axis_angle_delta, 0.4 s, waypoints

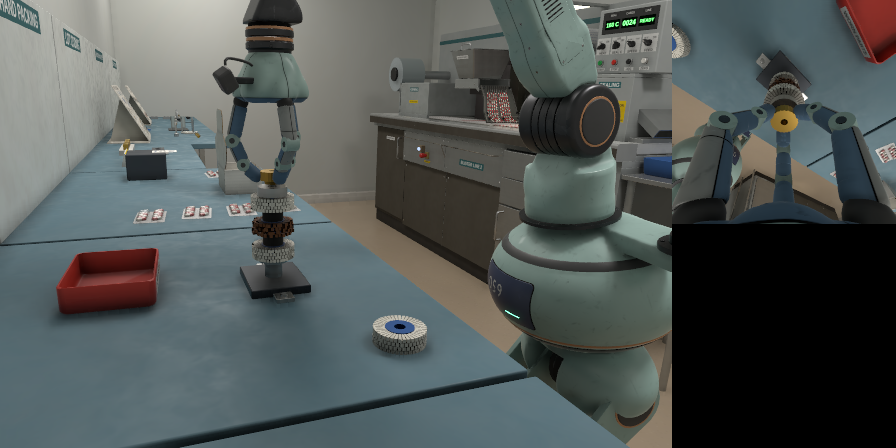R 478 109 158, 0 0 -100, 36 -93 0, 25, tips 0 -20 146, 17 11 146, -18 10 147. Base. Camera 533 784 264, -20 -95 -26, -98 20 2

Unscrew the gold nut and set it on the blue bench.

position: 0.0 0.0 0.1; rotation: 0.01 0.00 1.00 52.0; gripper: 1.0; thumb: 0.0 1.4 -0.7; index: -1.8 -1.2 -1.1; middle: 2.2 -1.0 -1.1
base: 0.0 0.0 0.0
